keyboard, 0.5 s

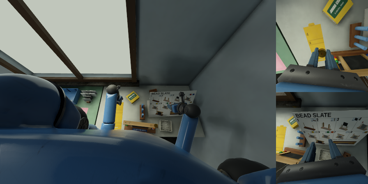R 265 659 263, -10 87 48, 97 -1 23, 44. L -168 766 326, 2 100 -1, 93 -2 -38, 25. Base. Camera 966, 1 87 50, 100 -1 0

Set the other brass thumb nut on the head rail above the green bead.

R> d1 L> x8 B -2 3 0.9
